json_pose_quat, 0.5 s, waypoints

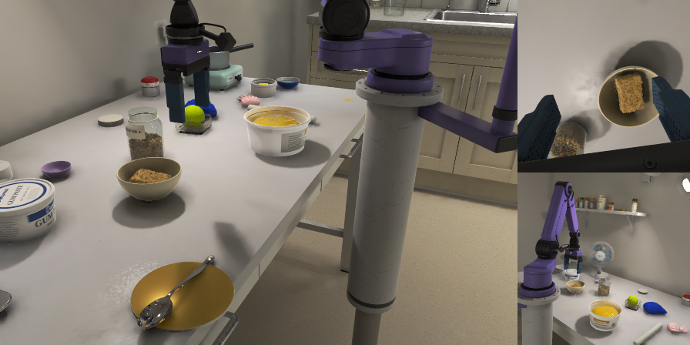R 394 -106 188, 0 0 -100, 64 77 0, 94. Camera 573 744 462, -32 -84 -43, -94 35 0
{"arm": {"position": [0.394, -0.106, 0.188], "rotation": [0.001, -0.340, -0.940, -0.002], "gripper": 0.094}}

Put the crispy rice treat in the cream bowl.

{"done": true}
